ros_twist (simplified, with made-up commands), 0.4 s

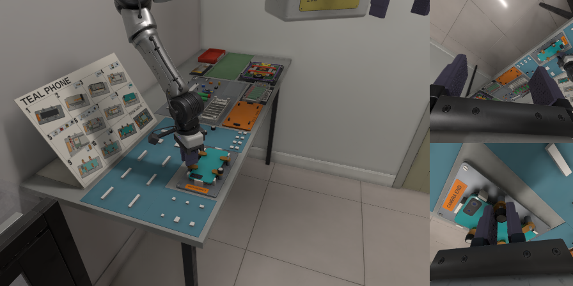R 278 -500 860, 0 0 -100, -96 -29 0, 17. L 444 -66 1290, 0 0 -100, 0 -100 0, 94. Base. Camera 1007 -599 1413, -80 20 -56, 24 97 0

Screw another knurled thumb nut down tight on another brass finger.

right_twist: {linear: {x: 0.001, y: 0.002, z: -0.016}, angular: {x: 0.00, y: 0.00, z: 0.00}}
right_gripper: {position: 0.012}
left_twist: {linear: {x: 0.000, y: 0.000, z: 0.000}, angular: {x: 0.00, y: 0.00, z: 0.00}}
left_gripper: {position: 0.094}
cmd_vel: {linear: {x: 0.000, y: 0.000}, angular: {z: 0.000}}
